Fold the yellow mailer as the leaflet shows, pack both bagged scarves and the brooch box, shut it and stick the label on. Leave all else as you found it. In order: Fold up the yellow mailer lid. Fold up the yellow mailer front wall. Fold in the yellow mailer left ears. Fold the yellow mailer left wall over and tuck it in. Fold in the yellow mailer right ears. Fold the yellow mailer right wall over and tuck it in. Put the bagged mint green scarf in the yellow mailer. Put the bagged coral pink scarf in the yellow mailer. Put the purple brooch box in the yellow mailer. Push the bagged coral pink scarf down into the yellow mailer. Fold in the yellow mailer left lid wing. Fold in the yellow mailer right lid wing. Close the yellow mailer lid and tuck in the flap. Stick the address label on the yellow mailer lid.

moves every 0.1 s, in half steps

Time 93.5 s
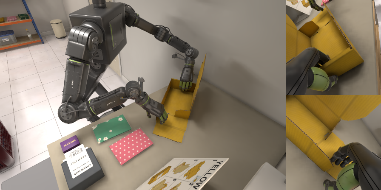C542 R516655383502600507599499484045t515517624i521577625m504577625r487577621l473579610e421629367 L566660450504600505533494594004t512457622i520439624m504437624r488437621l473437609e535604531

R502504538500504500500
R526504537500506502500
R547500519500508504500
R562500497500508506500
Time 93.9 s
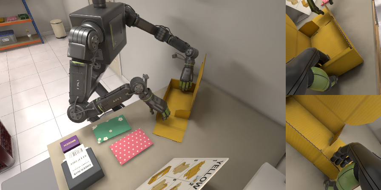C542 R522656388500600507598501479045t515517624i521577625m504577625r487577621l473579610e427633372 L566660450504600505533495594004t512457622i520439624m504437624r488437621l473437609e535604531

R571500488500508506500
R575500488500510506500
R574500504500510508500
R569500524499512510500t501502500
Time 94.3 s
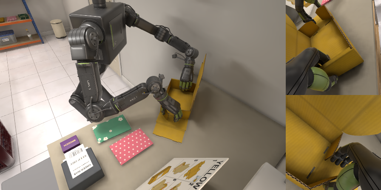C542 R538656387494600507596507472047t514514624i521577625m504577625r487577621l473579610e446635374 L566661450504600505533494594004t512457622i520439624m504437624r488437621l473437609e535604531

R556500541497512510500t501503500
R541502552497512510500
R522502565497512510500t501506500i500498500m500499500
R506502572499510510500t501508499i500496500m500498500
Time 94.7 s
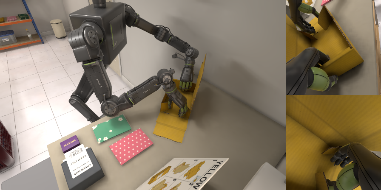C542 R545657399487599506592514463042t514519624i521575625m504576625r487577621l473579610e461636383 L566661450503600505533495594004t512457622i520439624m504437624r488437621l473437609e535604531

R488502569501506510500i500497500
R479498555502502508500t501502500i500499500
R489480515500500500500t500498500i500501500m500501500
R505458478496498494500t500496500i500502500
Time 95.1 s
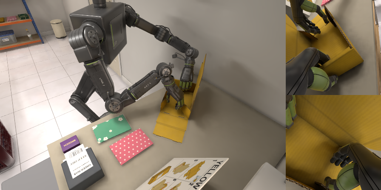C542 R543654407485599507591516462037t515522624i521574625m504575625r487577621l473579610e464637389 L566661450503600504533495594004t512457622i520439624m504437624r488437621l473437609e535604531

R508440466495494490500t500496500
R504432472497488488500
R498442472497484488500t500498501i500501500
R492460468497480490500t500497501i500502500m500501500
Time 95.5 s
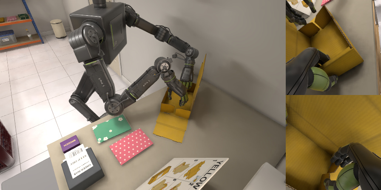C542 R543641400493600502595507470042t515519624i521576625m504576625r487577621l473579610e466634383 L566661450503600504533495594004t512457622i520439624m504437624r488437621l473437609e535604531

R482484457498476492500
R477502445498472492500
R471512436498468492500
R471512436501468490500
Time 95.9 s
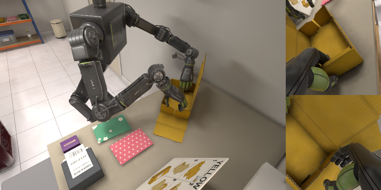C542 R538642388499600500600501492045t515517625i521577625m504577625r487577621l473579610e455632372 L566661450503600504533495594004t512457622i520439624m504437624r488437621l473437609e535604531

R473508440501470488500
R479502449501476484500
R492492470503488478500
R503482490506500472500
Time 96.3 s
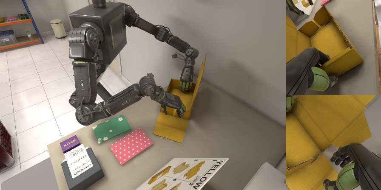C542 R536641379514599503599486506045t515517625i521577625m504577625r487577621l473579610e440630365 L566661449504600505533495594004t512457622i520439624m504437624r488437621l473437609e535604531

R506478500506504472500
R508480502506506472500
R508480502506508472500
R508480504506506472500
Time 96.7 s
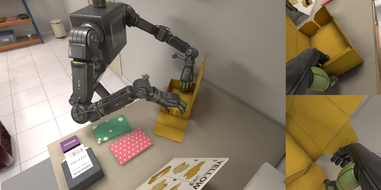C542 R538636379535594506594465501045t515517625i521577625m504577625r487577621l473579610e433633370 L566661449503600505533495594004t512457622i520439624m504437624r488437621l473437609e535604531

R508478504506506472500
R512482501505506476500
R529488492505504482500
R545492478503502490500
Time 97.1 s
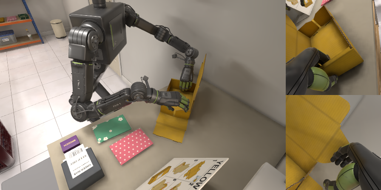C542 R543632378550586508587451496045t515517625i521577625m504577625r487577621l473579610e430635375 L566661450504600504533495594004t512457622i520439624m504437624r488437621l473437609e535604531

R556496473
R551500477
R512500495
R469498514
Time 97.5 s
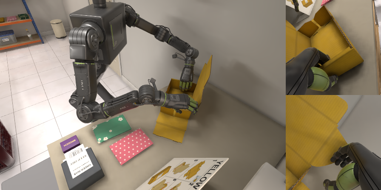C542 R549632375550586508587450496044t515517625i521577625m504577625r487577621l473579610e437634372 L566661449503600505533495594004t512457622i520439624m504437624r488437621l473437609e535604531

R449500519m499501501
R451502511500498504500m500500501
R460510494497492512500
R467516476497488518500
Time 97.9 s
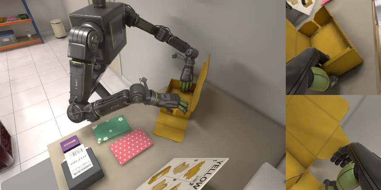C542 R539634376545589508589455500045t515517625i521577625m504577626r487577621l473579610e428633371 L566661450504600504533495594004t512457622i520439624m504437624r488437621l473437609e535604531

R468520464497486524500
R466522462497486526500
R470518466497488522500
R475516473497488518500
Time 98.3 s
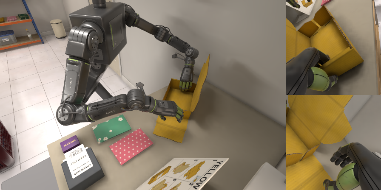C542 R531639368528595510595471510045t515517625i521577625m504577626r487577621l473579610e424624360 L566661450504600505533494594004t512457622i520439624m504437624r488437621l473437609e535604531

R487508485
hold
hold
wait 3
R502500502500500502500
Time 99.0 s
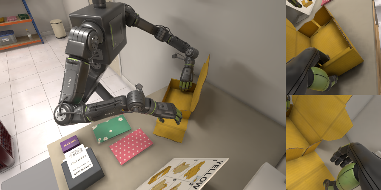C542 R530640367526596510596473512045t515517625i521577625m504577626r487577621l473579610e423621358 L566661449504600505533495594004t512457622i520439624m504437624r488437621l473437609e535604531

hold
hold
hold
R485508481496492506500t500488500i500511501m500512500r500511500l500511499
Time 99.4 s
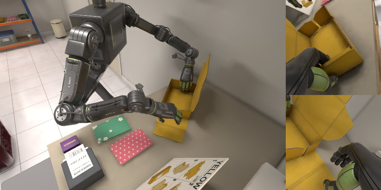C542 R530640366524597510596475513045t515517625i521577625m504577626r487578621l473579610e424621357 L566661449504600505533495594004t512457622i520439624m504437624r488437621l473437609e535604531

R470518458491484512500t500476500i500523501m500523500r500523500l500518496
R459526442491480518500t500470496i500526497m500528498r500527499l500525491
R451530435489478519500t500471492i500531488m500534489r500533490l500526485e485462473 L494524508
R452532433489476519500t501471485i500531481m500528485r500529486l497528478e491466475 L496510504502500502500
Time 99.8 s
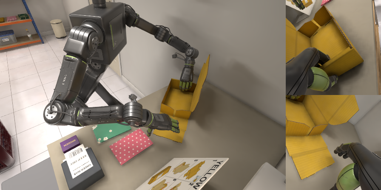C542 R519646353510599505595489529096t515482620i521612620m504614620r487614617l473610598e420613351 L566660449503600505533494594004t512457622i520439624m504437624r488437621l473437609e535604531

R456534433489472519500t500477485i500523485e501468476 L498498500498500500500
R470538434489466515500t498487490i500512491m500510492e519476479 L500496500494500502500
R483542441491462512500t500496495m500506495r500506495e537488484 L500496504490500503500
R493540452496462506500t500499498m500504497 L500498508484500507500i500513495m500505497r500504499
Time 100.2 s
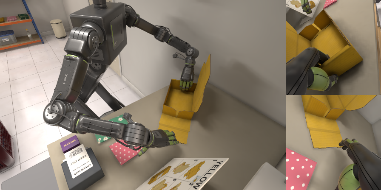C542 R513656338499600500585501553096t515464608i521630607m504629609r487629606l470624585e423608347 L566660449502600499533501594004t513456622i520437625m504437625r488437621l472437609e534605532

R500530464498468502500 L499500510480500507500
R501516482498482500500 L501500512477500509500
L503500512477500509500t505477488r500504499
L501500510475498509500
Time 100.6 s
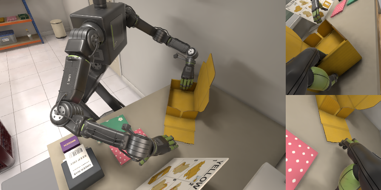C542 R514659334499600499578501563096t515464607i521630607m504630608r487631605l470624585e429609346 L566660450495598482533519593004t514454622i521435625m504436624r487437622l472437609e531609536

L501500510475498509500t504479489i500517494m500507498r501504499e488516507
L501500510477500509500e490512503
L502500508479500509500
L502502506482500507500
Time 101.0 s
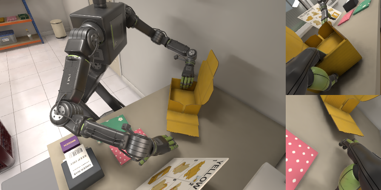C542 R514659334499600499578501562096t515464607i521630607m504630608r487631605l470624585e429609346 L567660451488593466530536588004t514455622i522435625m504437625r488438622l472437609e528612537

L500502506486500505500t502479489m500506497r500504498l501500500
hold
hold
L500498502498500500500l500502499
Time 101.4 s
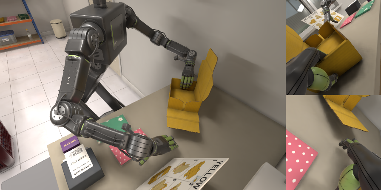C542 R514659334499600499578501562096t515464607i521630607m504630608r487631605l470624585e429609346 L567661451487592462530540587004t514455622i522435625m504436624r488438621l473436609e527614537

hold
hold
hold
hold
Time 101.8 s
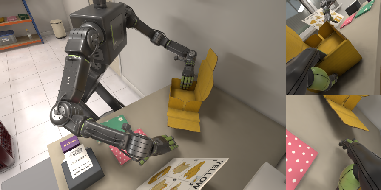C542 R514659334499600499578501562096t515464607i521630607m504630608r487631605l470624585e429609346 L567661451487591462530541586004t514455622i522435625m504436624r488438621l473437609e527614537

R498496502 L498496504
R496496502 L496496506t501480490r500503499l501501500
hold
hold
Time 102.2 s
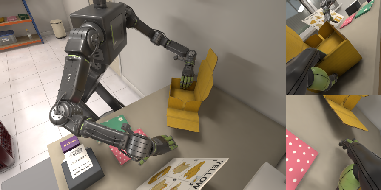C542 R513659334499600499578501562096t515464607i521630607m504630608r487631605l470624585e429609346 L566661452487591462530541586004t514455622i522436625m504436624r488438621l473437609e527614537

L500498502
hold
R526498509
R571504520
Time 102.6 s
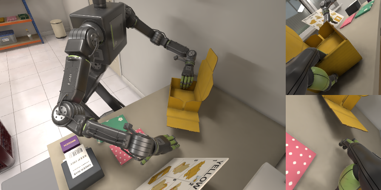C542 R517659335499600499578501562096t515464607i521630607m504630608r487631605l470624585e431609347 L566661452487591462530540586004t514455622i522436625m504436624r488438621l473437609e527614537

R580506532500498500500
R550508545500496500500
R515510549498494500500
R503508550498492500500
